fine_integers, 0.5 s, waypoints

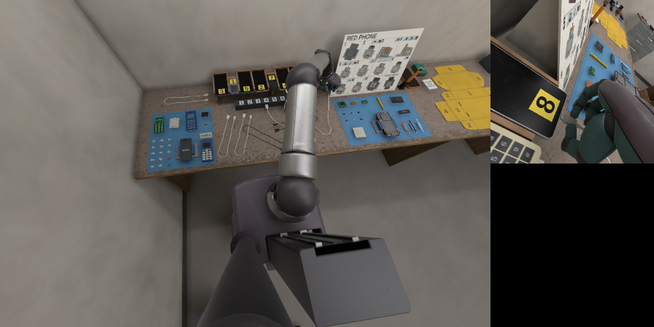R 661 -409 72, 0 -5 -100, -3 -100 5, 2, tips 18 34 106, 19 58 108, 6 45 63, -10 42 56, -22 41 51. Base. Camera -1 145 793, 36 -5 -93, -13 -99 0
66094,-40866,7193,30923,-413,-43,173,1766,3450,10613,1943,5768,10759,640,4478,6285,-1032,4220,5624,-2174,4138,5096,0,0,0

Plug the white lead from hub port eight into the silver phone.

66958,-40820,7191,30919,-402,-24,0,1864,4337,10183,2005,4958,10315,642,4485,6284,-961,4159,5678,-2078,4012,5208,2,-1,0
